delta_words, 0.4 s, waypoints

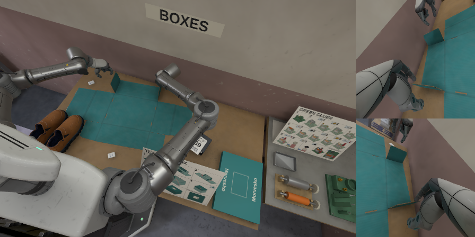R -28 890 698, 12 99 -1, -62 8 78, 30, tips 13 17 134, 17 81 136, 6 47 80, -11 44 71. L -413 889 757, -11 99 8, -85 -5 -52, 34, tips 13 -18 134, 17 -90 136, 6 -47 80, -11 -43 71. Base. Camera 1062, 8 89 45, 100 -9 0

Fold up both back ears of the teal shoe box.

R left 6 down 7 away 26 tipaway 6 ccw 14 tipright 5 close 16t501510500i499489499m500499499r500500500 L right 11 down 6 away 20 tipaway 9 cw 14 tipleft 3 close 18t502489500i500517500m500500500r500501499 B501500500
